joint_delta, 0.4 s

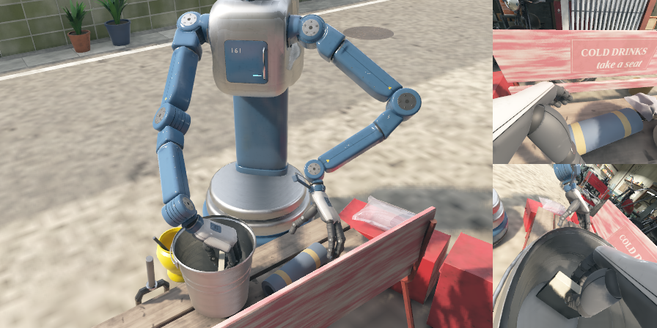R joints 57 1 -51 33 79 -75 -89, 817 39 521, 1 0 -100, -26 97 0, 15, tips 22 45 177, 29 81 177, 5 81 177, -18 80 173, -38 82 155. L joints 32 58 -79 110 -9 -65 150, 642 329 488, 46 -32 -83, -58 -81 -1, 136, tips 21 27 169, 30 -160 170, 6 -160 171, -18 -161 166, -40 -158 138. Torso joints 218. Camera 1854 383 1591, -83 -20 -53, -21 98 -4

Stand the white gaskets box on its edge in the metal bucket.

R500500500500500500500486t499504499i500497500m500499500r500498499l500500500 L488488501473485515509500t500495503i500505503m500506503r500505503l500505504
